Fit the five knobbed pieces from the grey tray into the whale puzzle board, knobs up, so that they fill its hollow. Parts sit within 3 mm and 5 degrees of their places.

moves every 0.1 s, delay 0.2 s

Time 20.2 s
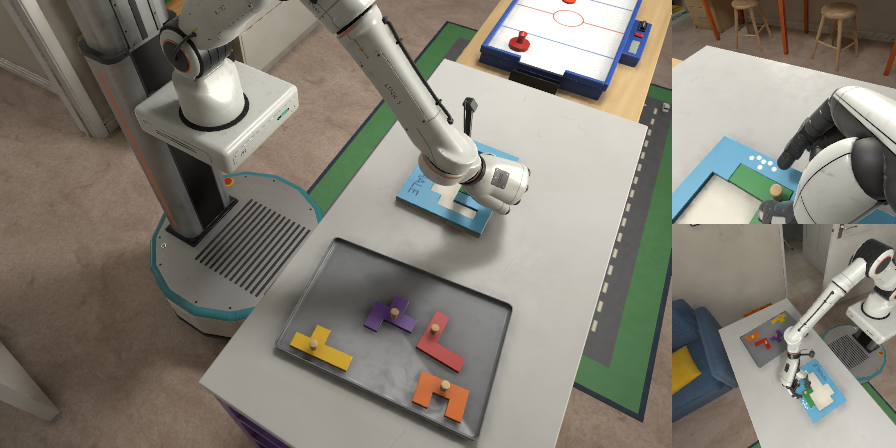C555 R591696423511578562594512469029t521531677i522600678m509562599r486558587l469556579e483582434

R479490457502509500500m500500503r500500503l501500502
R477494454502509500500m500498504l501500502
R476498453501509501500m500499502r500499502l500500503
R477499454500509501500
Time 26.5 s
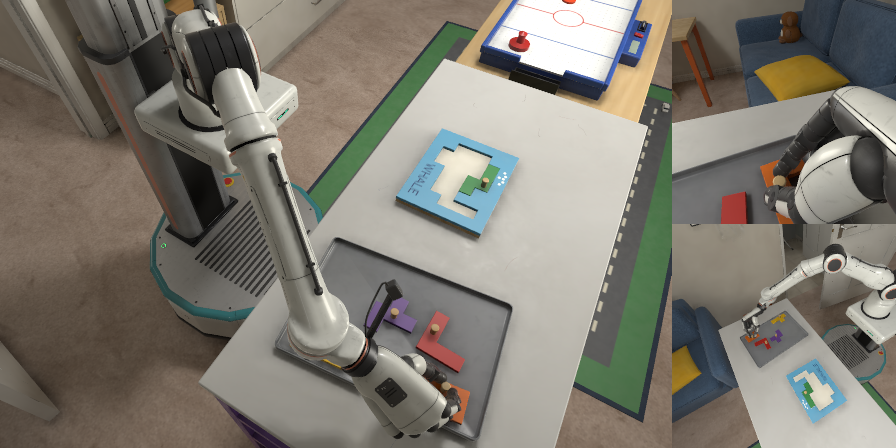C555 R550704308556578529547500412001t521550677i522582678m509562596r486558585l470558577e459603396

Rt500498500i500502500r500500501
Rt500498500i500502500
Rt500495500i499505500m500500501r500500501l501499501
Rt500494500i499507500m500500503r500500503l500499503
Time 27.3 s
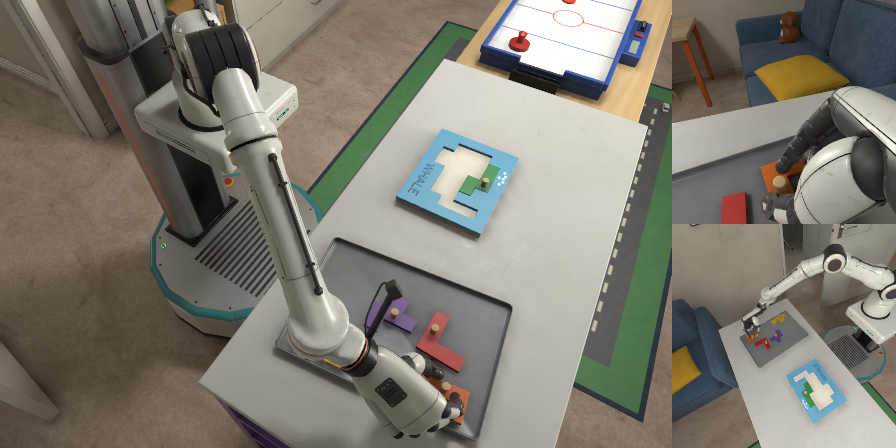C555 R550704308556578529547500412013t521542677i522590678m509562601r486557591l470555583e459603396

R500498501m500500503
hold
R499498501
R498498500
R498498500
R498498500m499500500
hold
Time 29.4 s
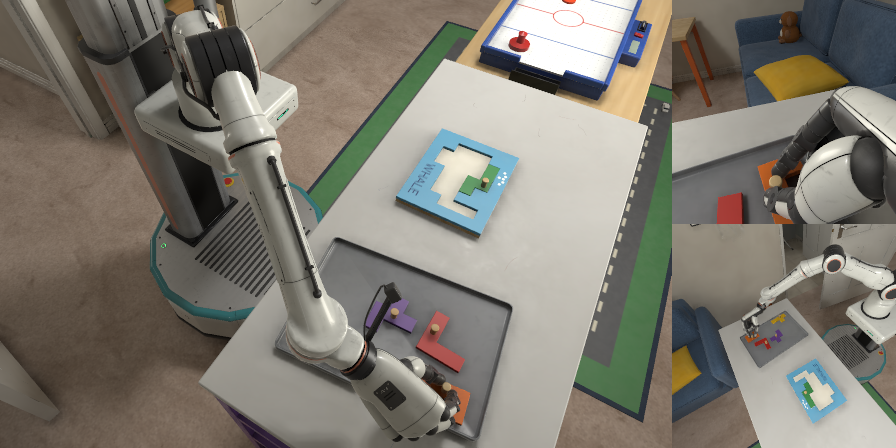C555 R549705307556578529547500412002t521549677i524581678m508562604r486557593l470556584e459604396

Rt501509498i500493498m501500496r500500496l501501496
Ri500492498m501500496r500501496
R500498501m501500496r500501496l500501497
R499492501500500499500t501508498m500500496r500501496l500501497
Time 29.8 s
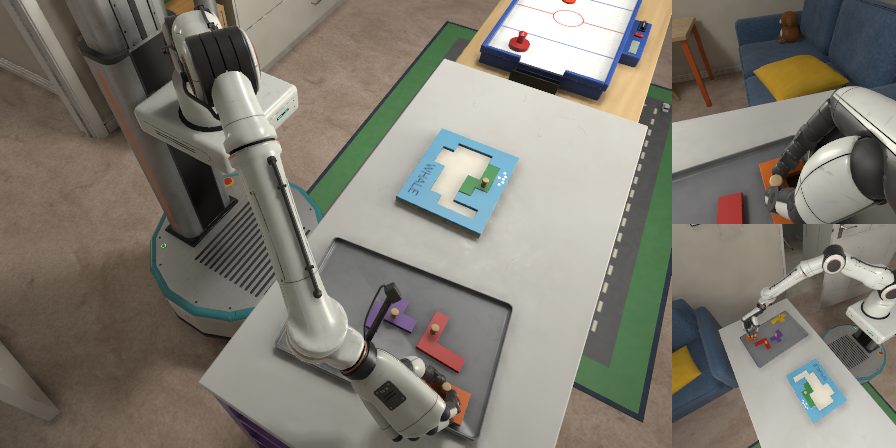C555 R549705307556578529547500412001t521550677i523581678m509562599r486557588l470557579e459604396

R499486502500501498500t501507498i501493498m500500496r500501496l500501497
R500477506501503498500t500505499i500496499m500500496l500501497
R503472513502506499500m500500498r499502499l501500500
R508472526503510501500i501495499m500500501r499501501
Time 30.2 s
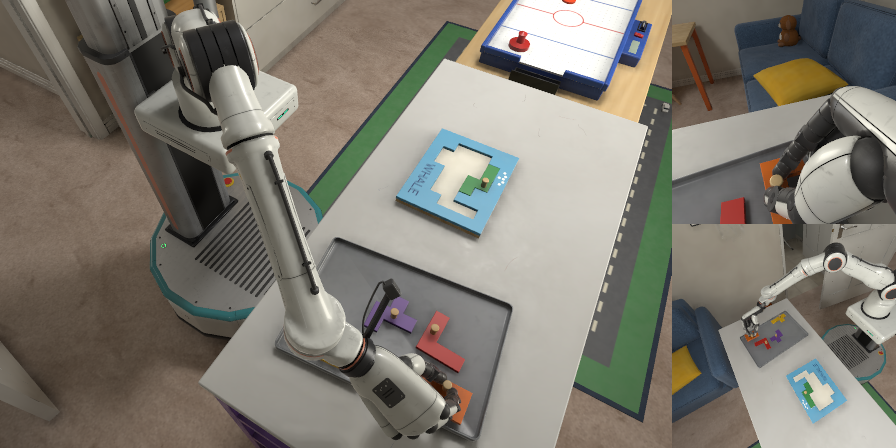C555 R549699308558576529545499411001t521550677i523581678m509563594r486558582l469558575e458600398

R511478539504513503500t500506498i501494498m500500501
R514484548504515505500t500507498i501493498
R514490549502515506500i501492498m500500498r500501499l500500499
R515494549501514506500t501508498i501492498m500501497r500502498l500501498
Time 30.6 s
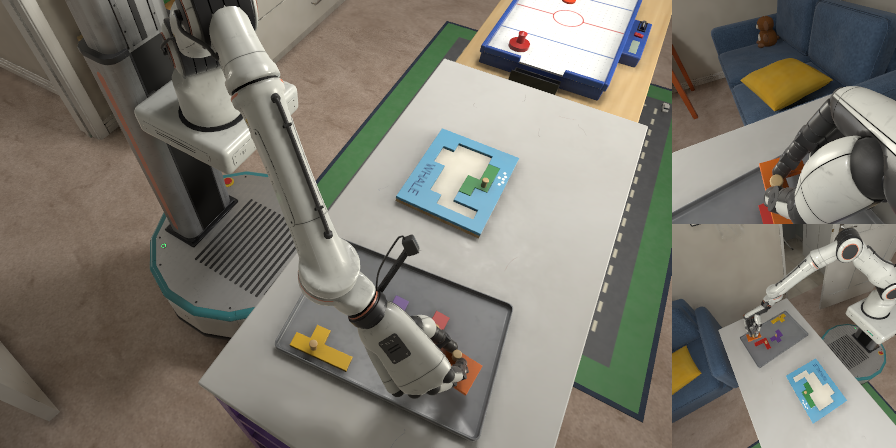C555 R553690319561576522529504405001t521550677i523581678m509563594r485559583l470558576e459586408

R515496550501513506500m500501497r500501497
R514499548500512506500m500501497r500501497l500501498
R513500547499511506500
R512501549498511505500
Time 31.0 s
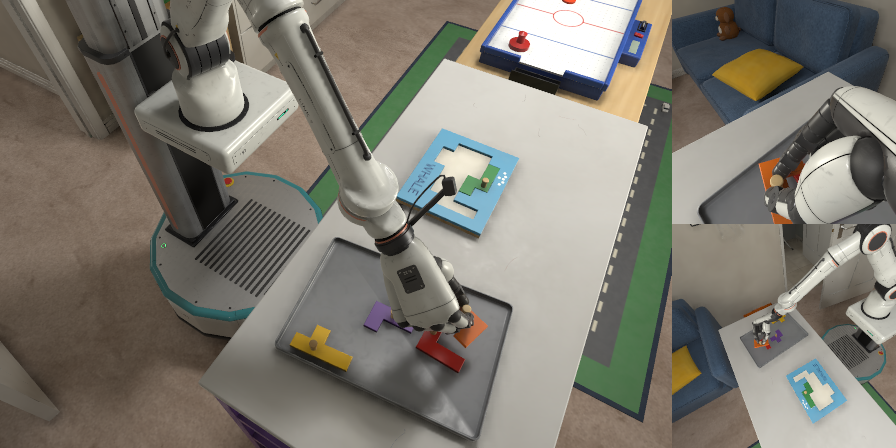C555 R560688339558581510507508401001t521550677i523581679m509564591r486560581l469559574e463573425

R513501551497511505500
R515501554497512505500
R515500555497512505500
R515500555496512504500
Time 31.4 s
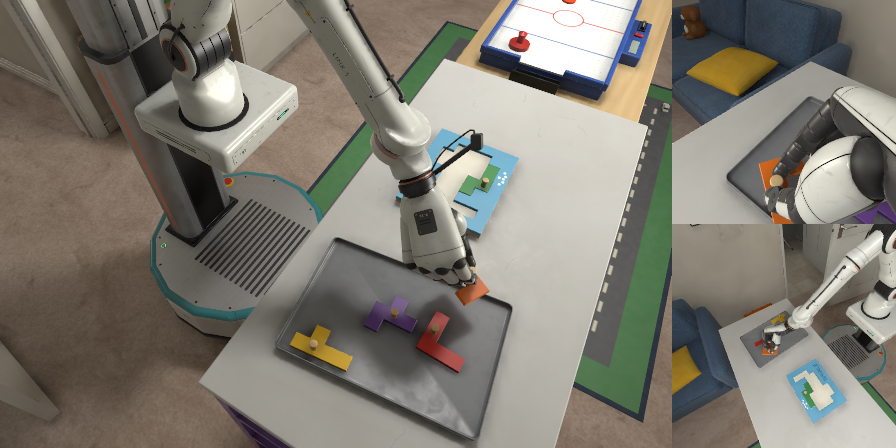C555 R565687359553585497488504401002t521550677i523581679m509564590r486561580l469559573e467568439

R517499555496513504500
R517499555496513503500
R517499554495513502500
R517500554495514501500
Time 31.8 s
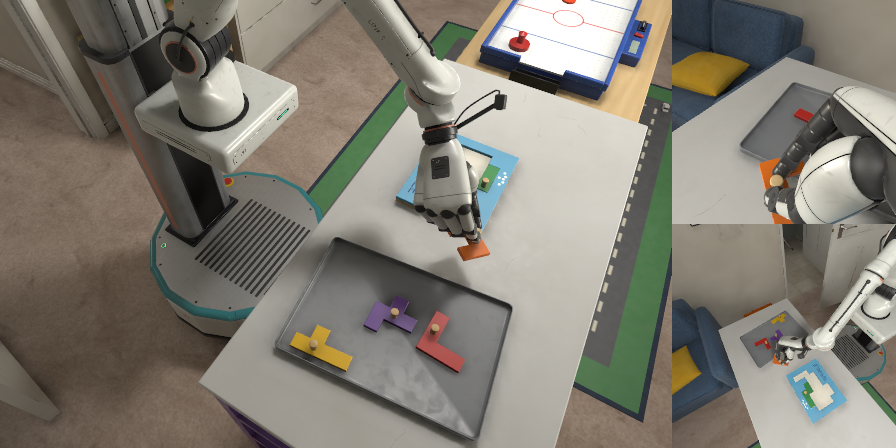C555 R572687385545587480466496406002t521550677i523581679m509564590r486561580l469559573e476568454

R517500554496515500500
R516500553496516498500
R516500555496518497500
R516500554497519495500
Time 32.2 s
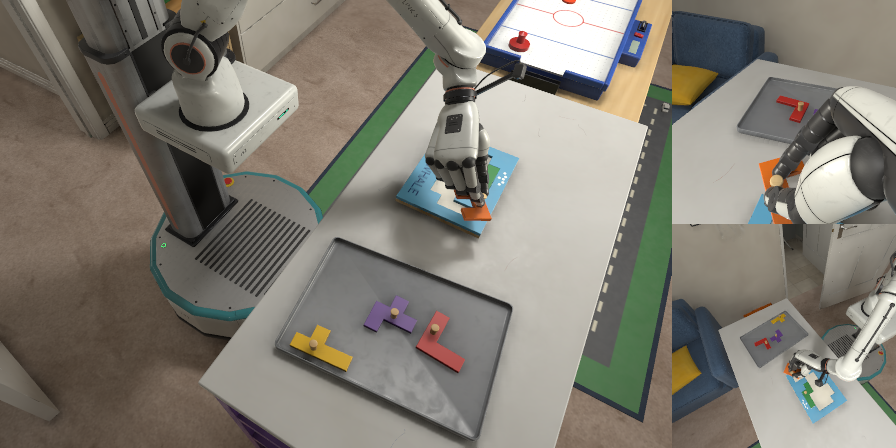C555 R579687407538585463445489417001t521550677i523581679m509564589r486561580l469559573e487576466

R516501554499521494500
R515504552500522492500
R515509550502522491500
R513514545503521491500
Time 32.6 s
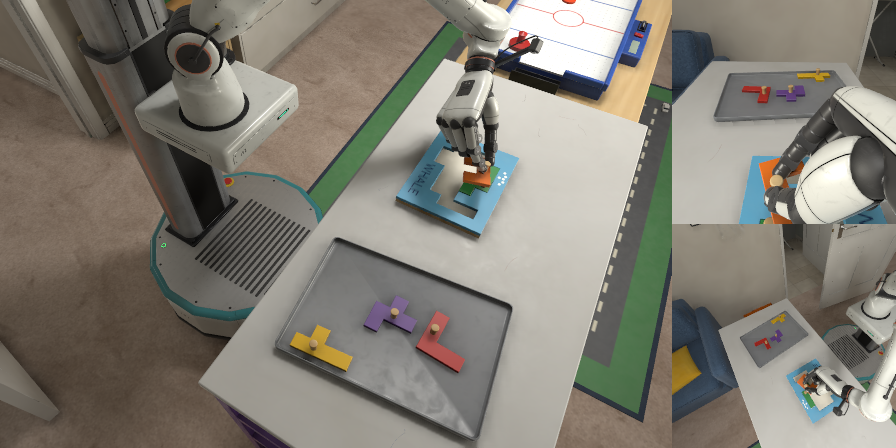C555 R585687427532581451424490435001t521550677i523581679m509564589r486561580l469559573e497586474

R509519532503515493500
R505521518502508495500
R502518507502503497500
R501512501
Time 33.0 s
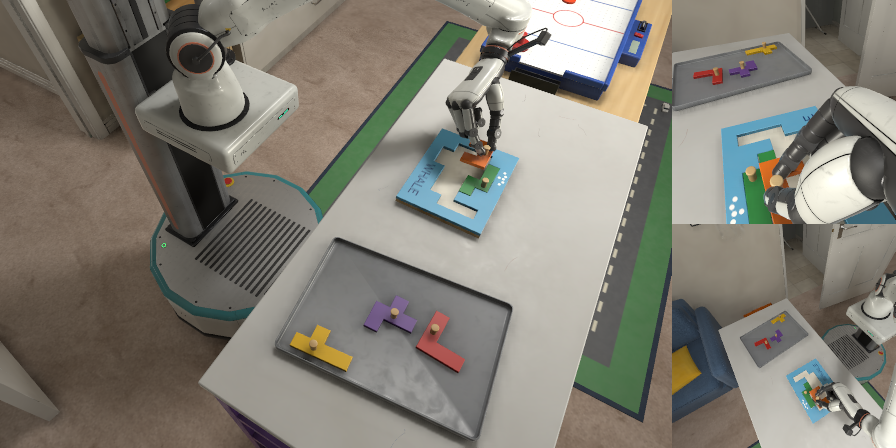C555 R590695444525579445409501459001t521550677i523581679m509564589r486561580l469559573e508606482

R500506500
R499503500500499500500
Rt500508497r500501499
hold
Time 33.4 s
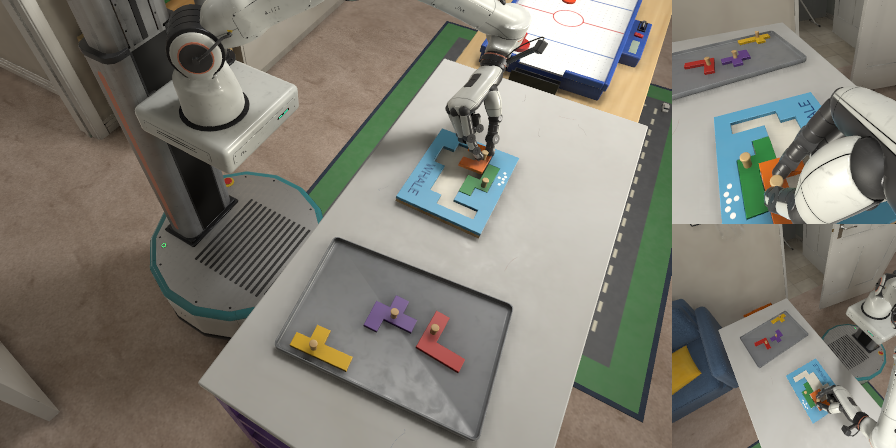C555 R590699445526580445408502460001t521550677i523581679m509564589r486561580l469559573e509608482

R499499500
hold
hold
hold
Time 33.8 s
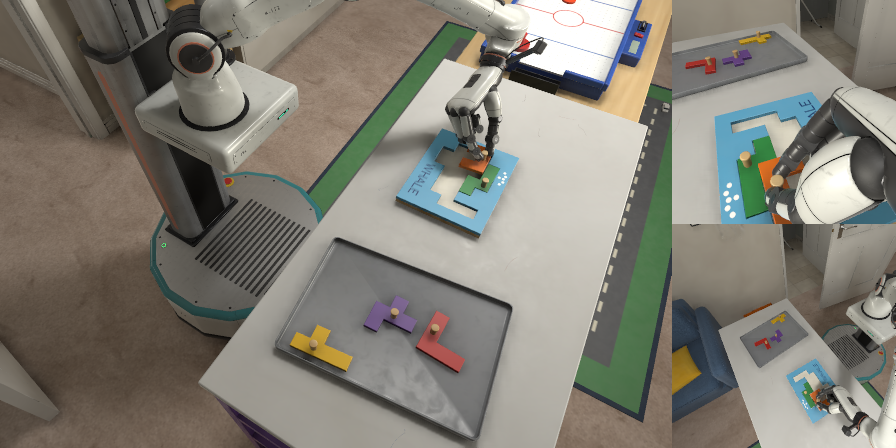C555 R590699445526579445409502460001t520550676i523581679m509564589r486561579l469559572e509608482

R498499498
hold
hold
hold
R498499499502501500500
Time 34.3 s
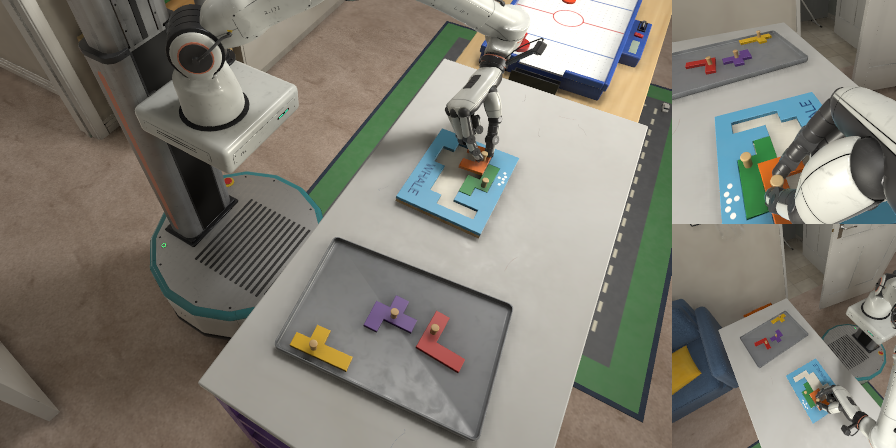C555 R590699444526580445409502460001t520550676i523581679m509564589r486561579l469559572e509608482

R497499498504502500500
R497500497505502501500
R498501498
R499502499
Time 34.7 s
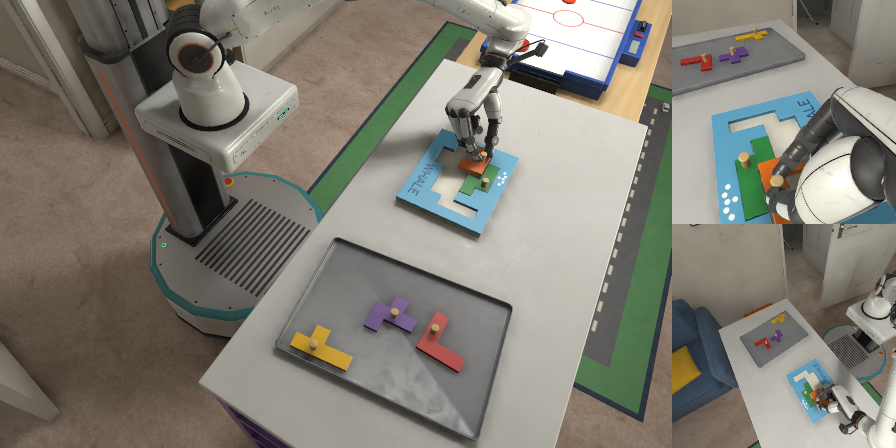C555 R590699444525582448408503461001t520550676i523581679m509564589r486561579l469559572e509608481

R499502499
R498503499
R498503500
R499504500
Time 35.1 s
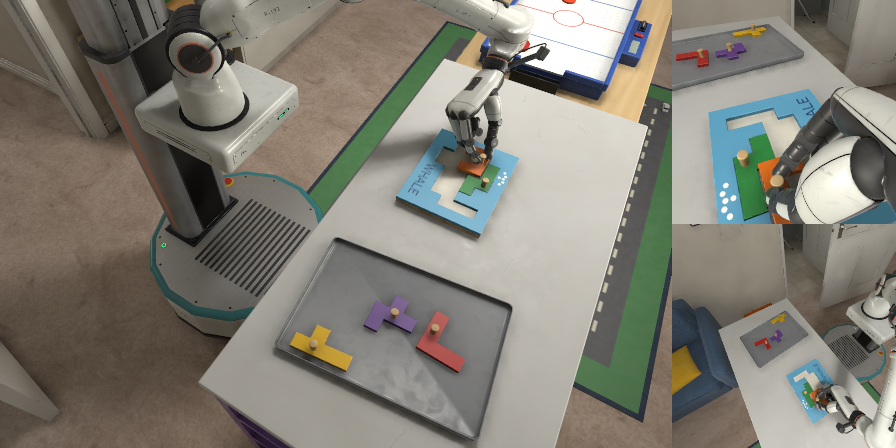C555 R590701444524583449408503462001t520550676i523581679m509564589r486561579l469559572e509609481

R500504500
R500503499
R500502498
R499501499
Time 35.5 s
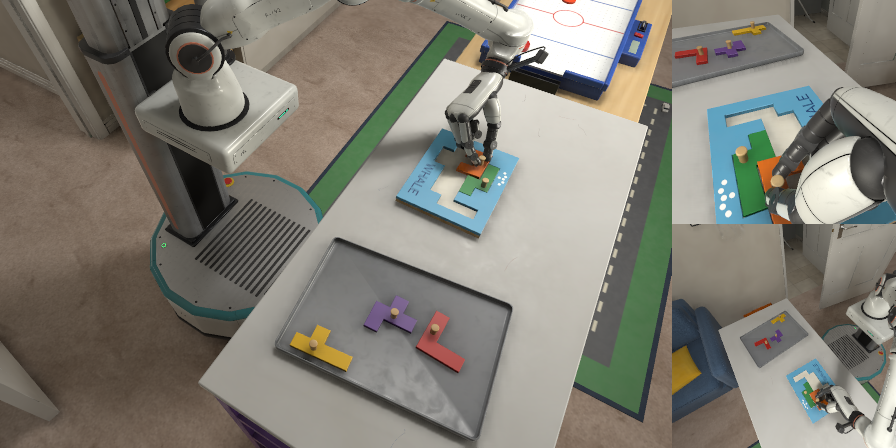C555 R590703444524583449408503462001t520550676i523580679m509564589r486561579l469559572e510610481

hold
hold
hold
R499498499t501504499i501496498
R499497499t500501500i500499500
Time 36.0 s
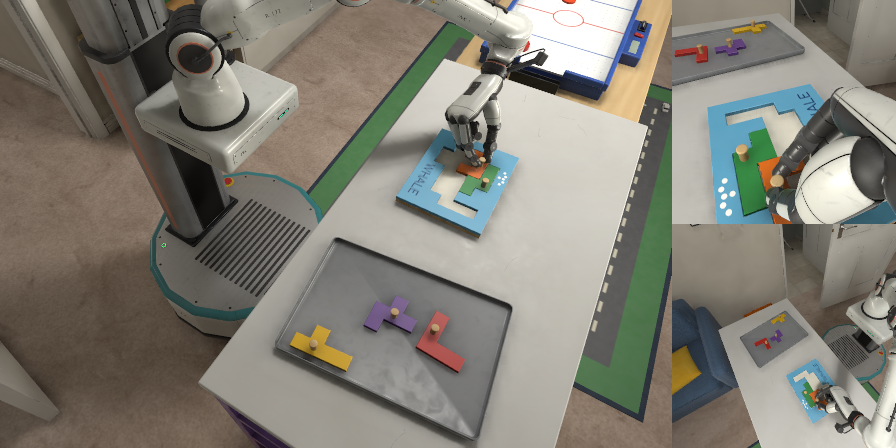C555 R590704444524583449408503462001t520550676i523580679m509564589r486561579l469559572e510610481

R499496500t500499500i500501500
Rt500498500i500501500
R499497500t500498500i500502500
R499496499t500497500i499503500
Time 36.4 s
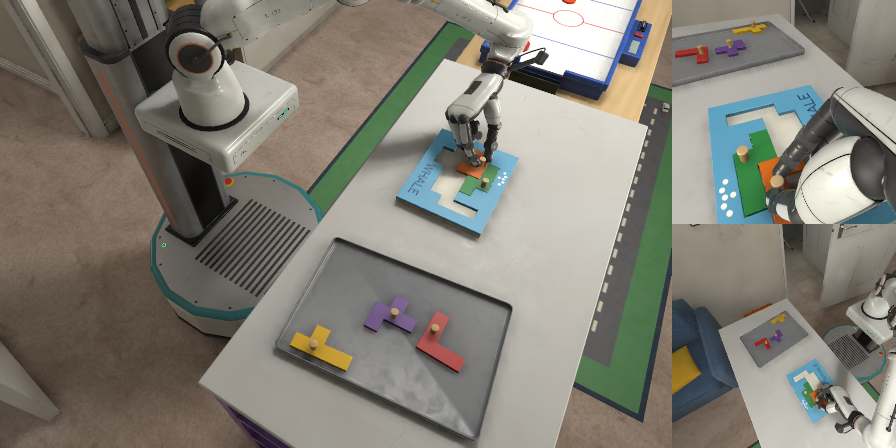C555 R590703444524583449408503462003t520548676i523581679m509564589r486561579l469559572e510610480

R499494499501501499500t501492500i499510500m500500503r500499502l500499502
R498491499502501499500t501487500i498514499m500498509r500497509l501497507
R497485498503501500500t501484500i499518499m500499506r500498506l501498505
R495480494506500502500t501486501i500515500m500497507r500496506l501498507
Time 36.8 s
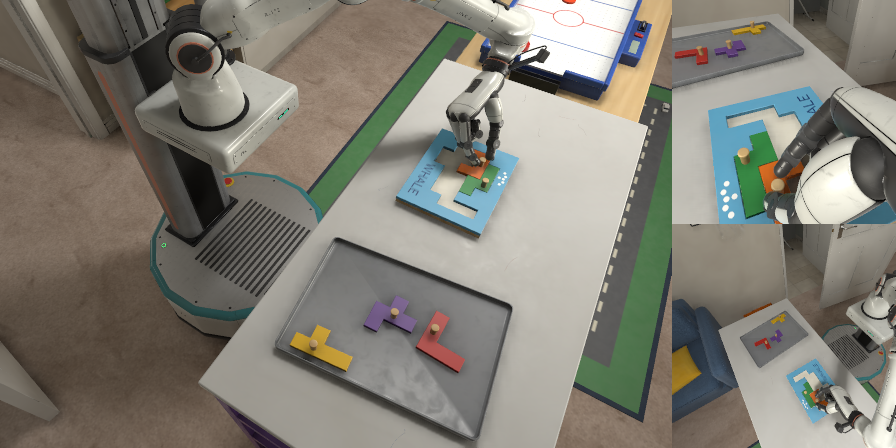C555 R590701443524583450407504463012t520542676i522588678m510564591r486560581l468559574e510609480

R489479484511495504500t501493500i500509500m499498506r500497505l501499506
R482483473516490506500m499500508
R476487466521488505500r500500503
R473491463523487503500m500501503r500501502l500500501
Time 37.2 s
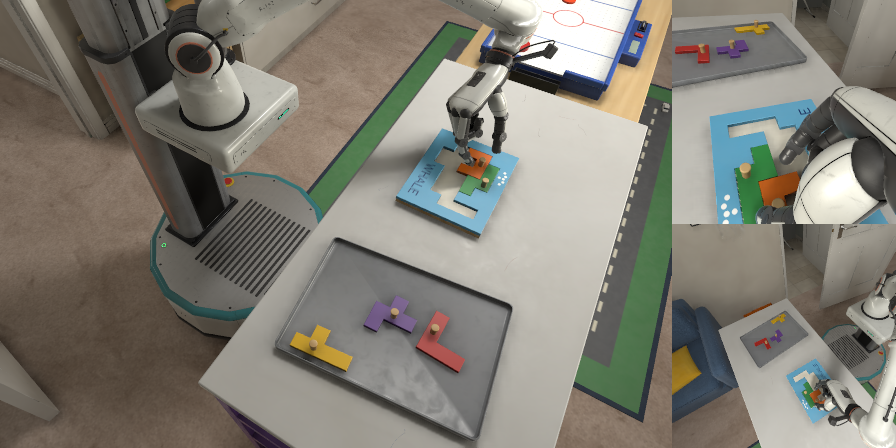C555 R587694439523589462409506458034t521527677i521605678m509561601r486556590l470556583e506601476

R469493460523487500500r500501502
R467496459523488496500
R466497456522488492500r500501501
R464499455520487489500
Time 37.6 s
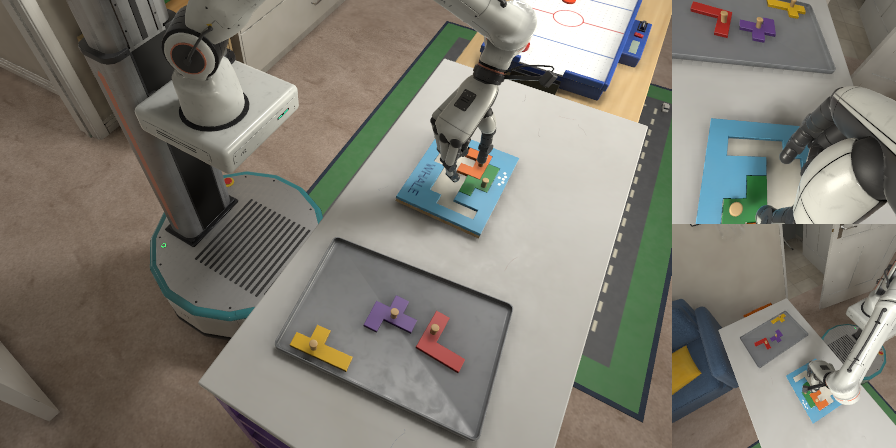C555 R574692423527596504420525445035t521527676i521606678m509562605r486557593l469556584e488577459

R463500456515488486500
R463500458511490484500
R463500458506491482500
R463500458501492482500
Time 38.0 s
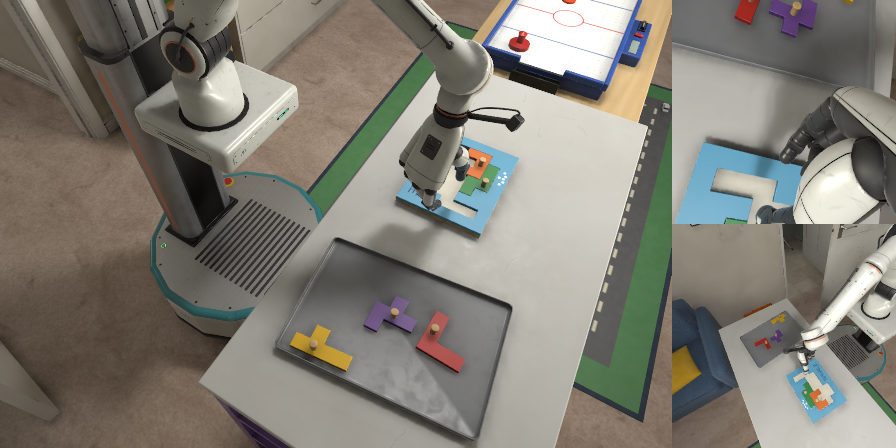C555 R561692408541586530437551442035t521527676i521606678m509562605r486557593l469556584e474568450

R463500461495494483500
R463500461491495484500
R465499462486496486500
R467499463483497489500
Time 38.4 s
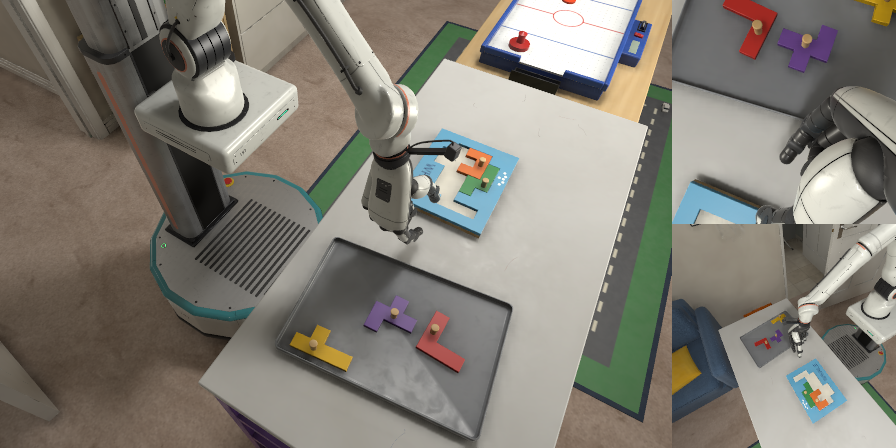C555 R545691388561571535463565433035t521527676i521606678m509562605r486557593l469556584e455560445

R468499466481498494500
R471499469480499498500
R471500468478500500500
R468500464475501502500
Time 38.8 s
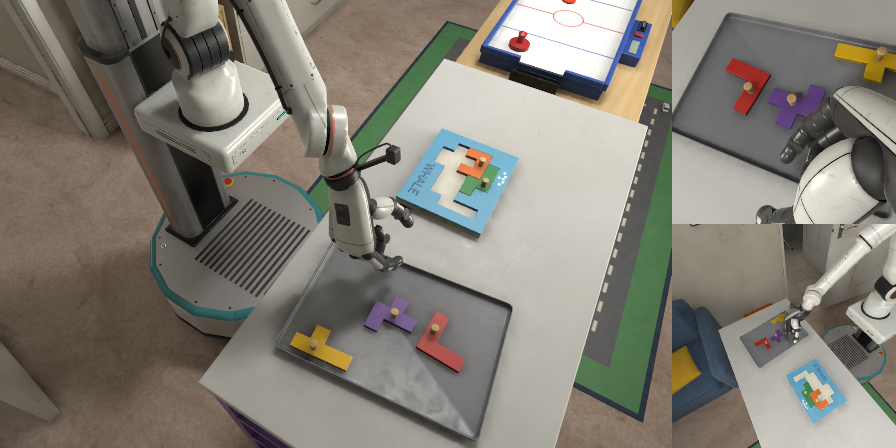C555 R533690373567571521473551418035t521527676i521606678m509562605r486557593l469556584e448558445

R469500466477501503500
R473502472482501505500
R482502480486502505500
R488502485489502505500
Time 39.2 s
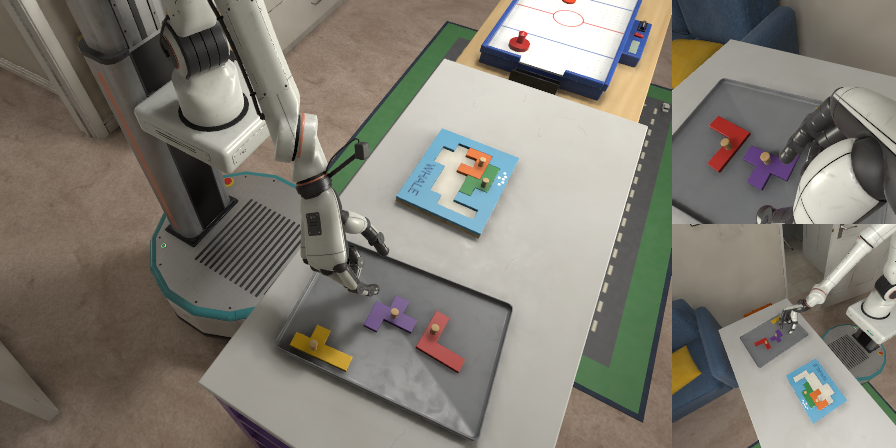C555 R519690357565576497472520406035t521527676i521606678m509562605r486557593l469556584e445558446

R492501490492501504500
R496500493494501503500
R498500496496501502500
R499501498
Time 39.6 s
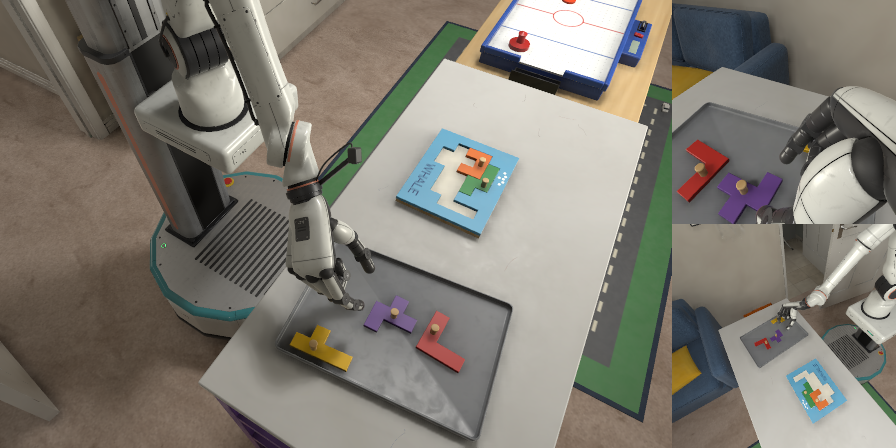C555 R513690350559579484470504405035t521527676i521606678m509562605r486557593l469556584e446558443

hold
hold
hold
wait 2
R501499501
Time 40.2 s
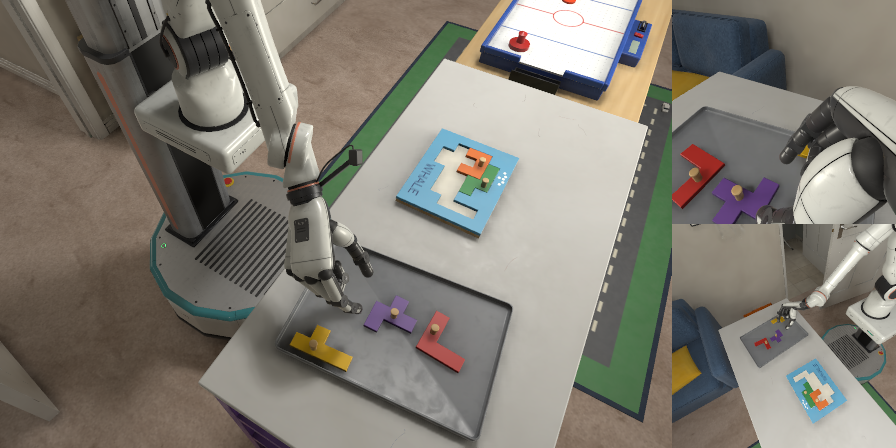C555 R513691349558580482469501405035t521527676i521606678m509562605r486557593l469556584e447559443

hold
hold
R501501500
R508507498t500505500i500496500
R516514495499500501500
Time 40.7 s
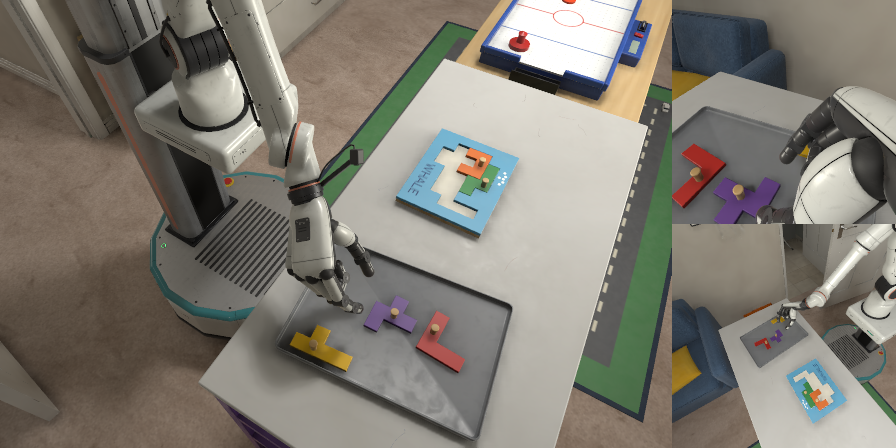C555 R513691349558580482469501405035t521527676i521606678m509562605r486557593l469556584e447559443

R522520492i500496500
R524521491t500503500i500496500
R521519493t500503500i500496500
R518515495t500503500i500496500
